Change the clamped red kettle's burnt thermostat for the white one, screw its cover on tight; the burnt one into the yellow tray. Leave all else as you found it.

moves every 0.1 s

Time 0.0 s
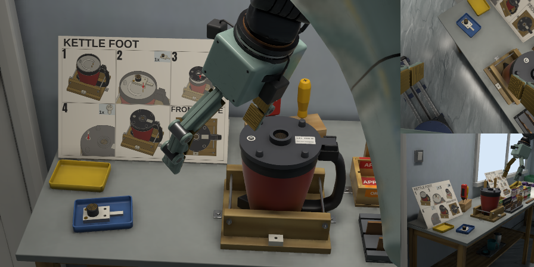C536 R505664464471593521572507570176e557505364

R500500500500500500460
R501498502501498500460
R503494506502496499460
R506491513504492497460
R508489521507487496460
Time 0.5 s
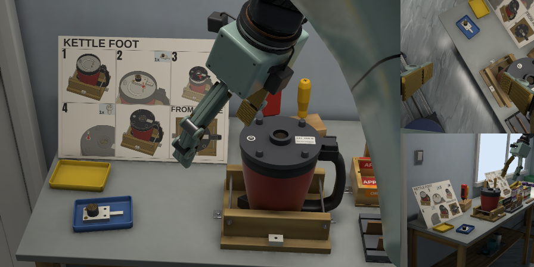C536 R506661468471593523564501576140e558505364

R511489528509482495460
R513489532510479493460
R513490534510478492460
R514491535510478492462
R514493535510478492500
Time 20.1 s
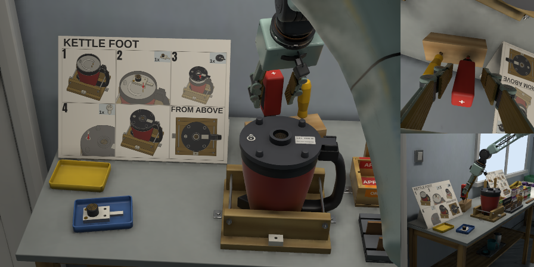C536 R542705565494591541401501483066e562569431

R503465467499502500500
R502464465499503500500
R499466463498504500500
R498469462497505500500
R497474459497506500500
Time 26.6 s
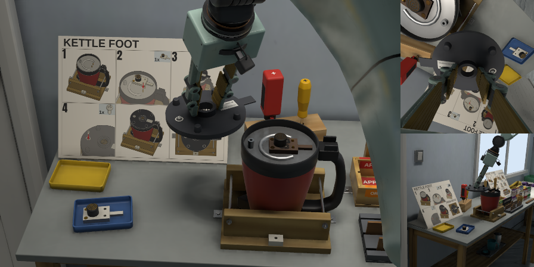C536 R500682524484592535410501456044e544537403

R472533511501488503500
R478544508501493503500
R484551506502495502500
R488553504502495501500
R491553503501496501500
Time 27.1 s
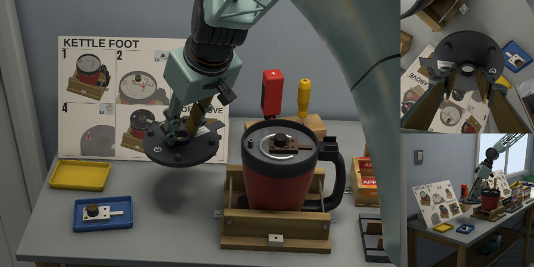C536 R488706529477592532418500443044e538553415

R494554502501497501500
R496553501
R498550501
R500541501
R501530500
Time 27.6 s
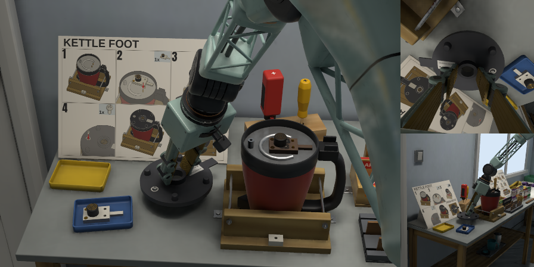C536 R486733530475592532420499440044e534571425

R501523500
R501519500
R501512500
R501503500500500500518
hold
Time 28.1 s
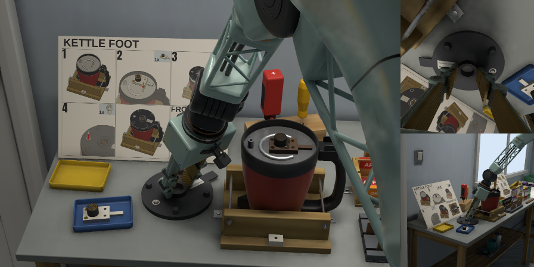C536 R486741530475591532420499441045e533576428

R500501500
hold
hold
hold
R500489500
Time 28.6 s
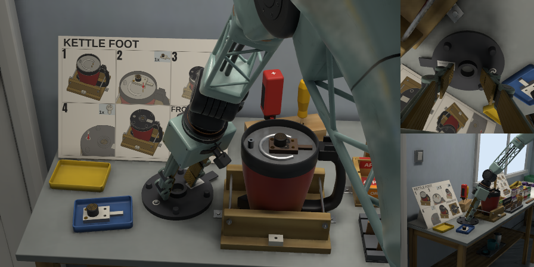C536 R486741530475591532420499441062e533576428

R500477500
R501463499
R502457499500500500483
R504451499
R507450497
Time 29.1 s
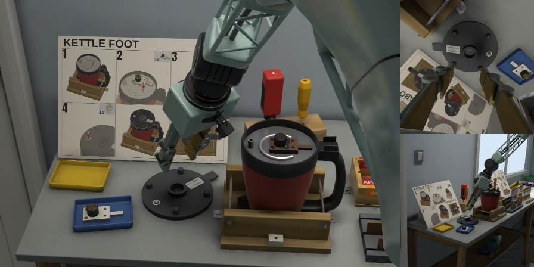C536 R487721529475591533420500441061e536562421

R513452495499501500500
R518454494500502500500
R522455493500502500500
R525457492500502500500
R529459491500502501500
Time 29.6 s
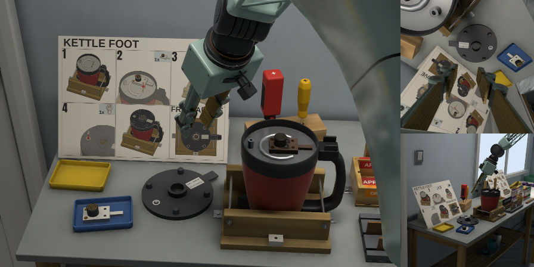C536 R499693525475590536417500444045e545543409

R532463489500502501500
R538473486500503500500
R544482485501504500500
R547489485501505501500
R548492483501505501500
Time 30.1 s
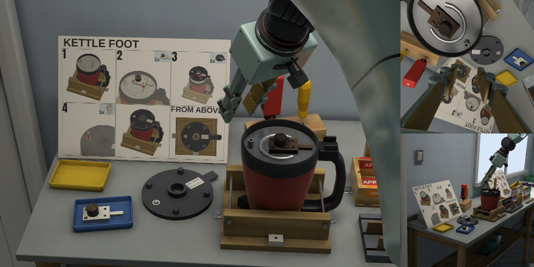C536 R519681518476588540414500449045e558528398

R546493484501504500500
R543494485501504500500
R534496488500503500500
R524497492500502500500
R512500495
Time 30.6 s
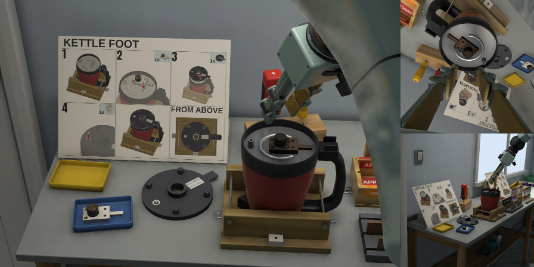C536 R540678511477586545411499455045e569521391

R504501498499501499500
hold
R500501500
hold
hold
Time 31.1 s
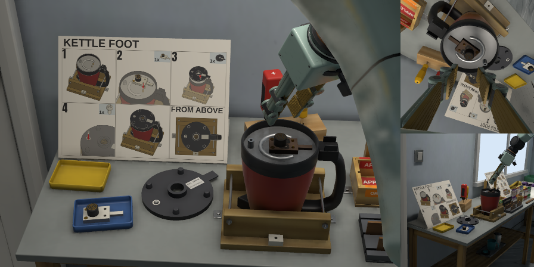C536 R540678511478587544411500455045e569521391

R500509500
R500518500
R500525501
R500525500
R500520500500500499500
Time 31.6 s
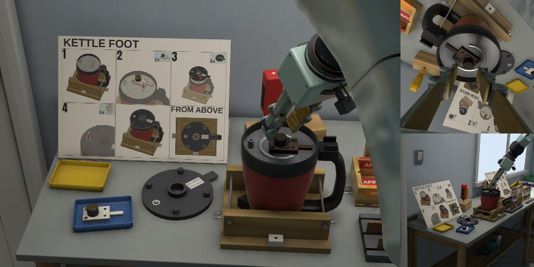C536 R540687511478587544411500455045e569525396

R500515500
R500507500
hold
R500500500
R500501500500500500460
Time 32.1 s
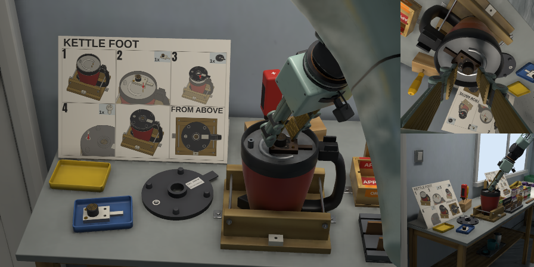C536 R540692511478587544411500455045e568527399

R500501500500500500460
R500500500500500500460
R500500500500500500466
hold
hold
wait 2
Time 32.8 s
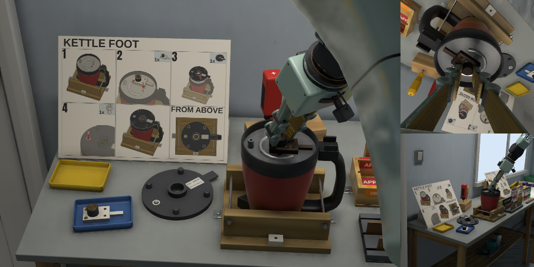C536 R540692511478587544411500455024e568527399

R500493500
R500485500
R500480500
R497481501
R484481504
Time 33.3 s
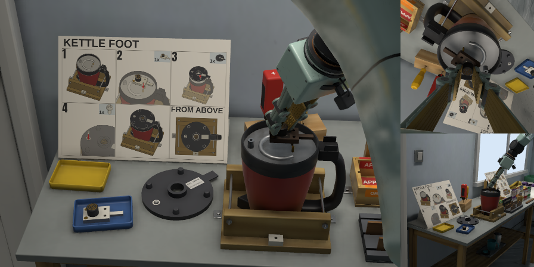C536 R540684511478587544411500455024e568524395

R470481508500499500500
R457489512500498500500
R451498514500498500500
R448501515501498501500
R448502514501497501500
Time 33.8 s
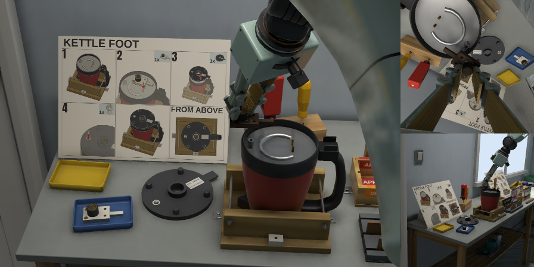C536 R517680518478588542412500453024e557527396

R448504514
R449509514501498501500
R450514513502498502500
R452518513502497502500
R453522513
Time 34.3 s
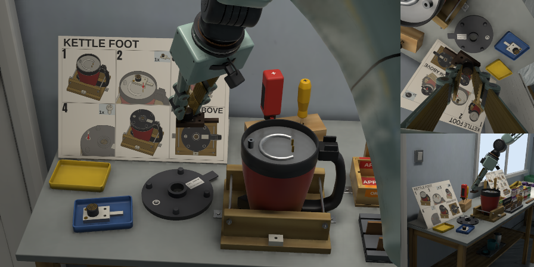C536 R490686525476588541414500449024e541538403

R453524513502498501500
R454525512502498501500
R455525512501498502500
R454525512501497502500
R454526512
